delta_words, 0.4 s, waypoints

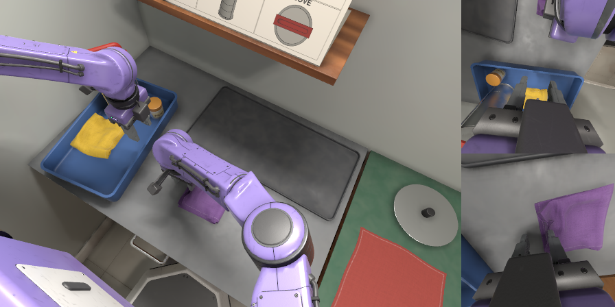R -105 767 289, 2 100 -1, 89 -2 -46, 40. L -214 612 377, 0 100 0, -43 0 -90, 44. Base. Camera 798, 4 89 45, 100 -4 0

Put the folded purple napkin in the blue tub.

R right 12 up 31 near 5 tipaway 1 tipleft 1 open 4 L right 0 B500500500
